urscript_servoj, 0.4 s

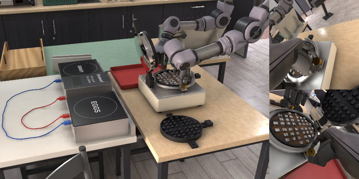R joints 9 3 82 -152 65 133, 502 -106 131, -1 0 -100, 75 66 -1, 15, tips 15 24 124, 22 64 125, 5 44 73, -11 40 65, -27 37 59. L joints 37 3 40 -152 103 45, 490 127 130, 1 0 -100, 68 73 0, 12, tips 15 -27 124, 22 -66 125, 5 -43 73, -11 -40 66, -27 -38 59. Torso joints 635. Base. Camera 1037 1306 747, -23 -86 -45, -97 26 0
servoj([0.1626, 0.0439, 1.4300, -2.6466, 1.1285, 2.3218]) # right
rq_move(215) # right
set_thumb([0.015, 0.024, 0.124]) # right
set_index([0.022, 0.064, 0.125]) # right
set_middle([0.005, 0.044, 0.073]) # right
set_ring([-0.011, 0.040, 0.065]) # right
set_little([-0.027, 0.037, 0.059]) # right
servoj([0.6371, 0.0448, 0.7012, -2.6468, 1.7950, 0.7850]) # left
rq_move(222) # left
set_thumb([0.015, -0.027, 0.124]) # left
set_index([0.022, -0.066, 0.125]) # left
set_middle([0.005, -0.043, 0.073]) # left
set_ring([-0.011, -0.040, 0.066]) # left
set_little([-0.027, -0.038, 0.059]) # left
set_torso([0.635])
set_base([0.000, 0.000, 0.0000])

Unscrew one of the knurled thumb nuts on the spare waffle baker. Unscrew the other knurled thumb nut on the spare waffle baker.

servoj([0.1792, 0.0501, 1.3975, -2.5940, 1.1498, 2.2270]) # right
rq_move(255) # right
set_thumb([0.017, 0.046, 0.119]) # right
set_index([0.021, 0.047, 0.119]) # right
set_middle([0.005, 0.044, 0.070]) # right
set_ring([-0.011, 0.040, 0.062]) # right
set_little([-0.027, 0.038, 0.057]) # right
servoj([0.6141, 0.0547, 0.7381, -2.6065, 1.7793, 0.8718]) # left
rq_move(255) # left
set_thumb([0.016, -0.039, 0.121]) # left
set_index([0.021, -0.054, 0.121]) # left
set_middle([0.005, -0.043, 0.071]) # left
set_ring([-0.011, -0.040, 0.063]) # left
set_little([-0.027, -0.038, 0.057]) # left
set_base([0.000, 0.000, -0.0001])
